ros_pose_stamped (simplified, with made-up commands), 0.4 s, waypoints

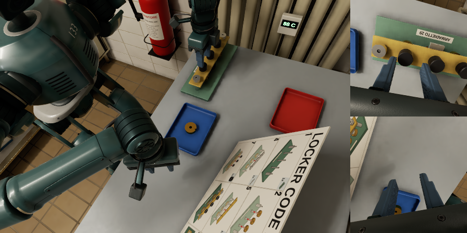R 485 -131 126, 0 0 -100, -84 -54 0, 38. L 422 251 114, -1 0 -100, -1 100 0, 40. Base. Camera 662 -222 655, -35 38 -86, 87 48 -14
right_pose: {position: {x: 0.4850, y: -0.1310, z: 0.1261}, orientation: {x: -0.877, y: 0.480, z: 0.002, w: 0.001}}
right_gripper: {position: 0.0376}
left_pose: {position: {x: 0.4221, y: 0.2507, z: 0.1137}, orientation: {x: 0.004, y: -1.000, z: 0.002, w: 0.007}}
left_gripper: {position: 0.0404}
base: {forward: 0.0000, left: 0.0000, turn_left: 0.000}

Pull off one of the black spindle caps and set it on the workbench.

right_pose: {position: {x: 0.4851, y: -0.1310, z: 0.1263}, orientation: {x: -0.878, y: 0.479, z: 0.002, w: 0.001}}
left_pose: {position: {x: 0.4279, y: 0.2338, z: 0.1138}, orientation: {x: -0.015, y: -1.000, z: 0.001, w: 0.007}}
base: {forward: 0.0013, left: 0.0030, turn_left: 0.027}
